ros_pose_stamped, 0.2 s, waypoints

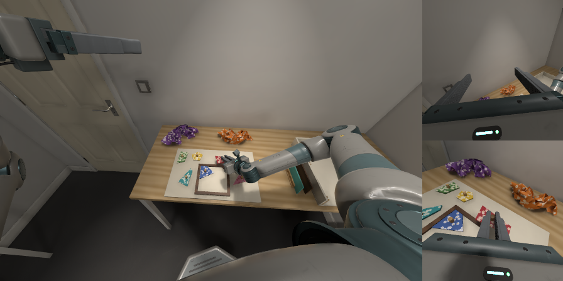R 591 -249 951, 80 12 -59, 14 -99 0, 12. L 551 74 1558, 67 -70 -24, -72 -69 2, 128. Camera 133 -25 1637, 66 -20 -73, -29 -96 0
right_pose: {position: {x: 0.5911, y: -0.2486, z: 0.9512}, orientation: {x: -0.888, y: -0.065, z: -0.454, w: 0.032}}
right_gripper: {position: 0.0125}
left_pose: {position: {x: 0.5514, y: 0.0742, z: 1.5580}, orientation: {x: 0.727, y: -0.304, z: 0.564, w: 0.249}}
left_gripper: {position: 0.1280}

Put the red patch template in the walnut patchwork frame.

right_pose: {position: {x: 0.5385, y: -0.2110, z: 0.9563}, orientation: {x: -0.890, y: -0.034, z: -0.454, w: 0.017}}
right_gripper: {position: 0.0028}
left_pose: {position: {x: 0.5512, y: 0.0746, z: 1.5579}, orientation: {x: 0.727, y: -0.304, z: 0.564, w: 0.249}}
